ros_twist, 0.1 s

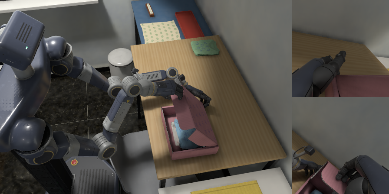R 578 92 1102, 40 11 -91, 88 24 42, 27, tips 15 27 124, 21 67 125, 4 71 126, -12 67 122, -28 68 109. L 735 152 908, 14 -81 -57, -98 -19 3, 0, tips 64 -95 80, 23 -81 105, 4 -84 111, -14 -79 105, -31 -68 91. Base. Camera 445 -641 1996, 1 63 -78, 100 -3 -1

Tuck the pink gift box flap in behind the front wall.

right_twist: {linear: {x: -0.011, y: 0.003, z: -0.023}, angular: {x: -0.14, y: 0.45, z: 0.00}}
right_gripper: {position: 0.010}
right_thumb: {thumb_x: 0.000, thumb_y: 0.039, thumb_z: 0.000}
right_index: {index_x: 0.000, index_y: 0.019, index_z: 0.000}
right_middle: {middle_x: -0.001, middle_y: -0.045, middle_z: 0.004}
right_ring: {ring_x: 0.000, ring_y: 0.018, ring_z: 0.000}
right_little: {little_x: 0.000, little_y: 0.016, little_z: 0.000}
left_twist: {linear: {x: 0.004, y: -0.001, z: -0.011}, angular: {x: -0.09, y: -0.08, z: -0.18}}
left_gripper: {position: 0.000}
left_thumb: {thumb_x: 0.000, thumb_y: 0.000, thumb_z: 0.000}
left_index: {index_x: 0.000, index_y: 0.000, index_z: 0.000}
left_middle: {middle_x: 0.000, middle_y: 0.000, middle_z: 0.000}
left_ring: {ring_x: 0.000, ring_y: 0.000, ring_z: 0.000}
left_little: {little_x: 0.000, little_y: 0.000, little_z: 0.000}
cmd_vel: {linear: {x: 0.000, y: 0.000}, angular: {z: 0.00}}
